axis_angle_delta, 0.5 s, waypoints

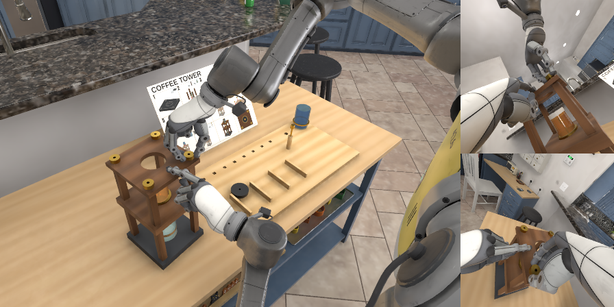R 594 19 322, 0 -1 -100, 71 70 0, 18, tips 16 33 134, 25 66 135, 7 67 134, -11 44 71. L 568 89 251, 87 6 -49, -49 -4 -87, 0, tips 27 -85 102, 31 -119 131, 5 -44 70, -11 -40 63. Base. Camera 186 463 836, 42 -64 -65, -83 -56 2

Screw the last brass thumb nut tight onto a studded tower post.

right position: 0.0 0.0 0.1; rotation: 0.00 0.00 -1.00 47.6; gripper: 0.0; thumb: 0.3 3.6 -1.5; index: -0.3 -1.8 -0.7; middle: -0.1 -1.4 -0.6; ring: 0.0 0.0 -0.5
left position: 0.1 0.0 -0.5; rotation: 0.37 0.93 -0.07 1.1; thumb: 0.0 0.0 0.0; index: -0.1 1.8 0.5; middle: 0.0 0.0 -0.1; ring: 0.0 0.0 0.0
